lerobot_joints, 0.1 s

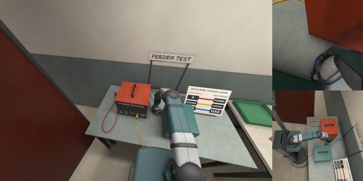R joints -8 76 68 45 -60, 564 53 830, -35 -58 -74, 18 73 -66, 21, tips 16 21 124, 15 72 125, 6 43 74. Torso joints 797. Base. Camera 19 189 1749, 67 13 -73, 19 -98 0
{"j1.pos": -8.5, "j2.pos": 76.5, "j3.pos": 68.1, "j4.pos": 45.2, "j5.pos": -60.3, "grip.pos": 22, "thumb_x.pos": 15.6, "thumb_y.pos": 21.4, "thumb_z.pos": 123.9, "index_x.pos": 15.1, "index_y.pos": 72.3, "index_z.pos": 125.4, "middle_x.pos": 6.2, "middle_y.pos": 43.1, "middle_z.pos": 73.6, "t1.pos": 797.1, "forward.pos": 0.0, "left.pos": 0.0, "turn_left.pos": 0.0}

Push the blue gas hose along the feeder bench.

{"j1.pos": -9.1, "j2.pos": 73.0, "j3.pos": 76.8, "j4.pos": 40.4, "j5.pos": -60.0, "grip.pos": 22, "thumb_x.pos": 15.4, "thumb_y.pos": 21.4, "thumb_z.pos": 123.6, "index_x.pos": 15.1, "index_y.pos": 71.2, "index_z.pos": 125.4, "middle_x.pos": 6.1, "middle_y.pos": 43.2, "middle_z.pos": 73.8, "t1.pos": 797.0, "forward.pos": 0.2, "left.pos": 0.0, "turn_left.pos": 0.0}
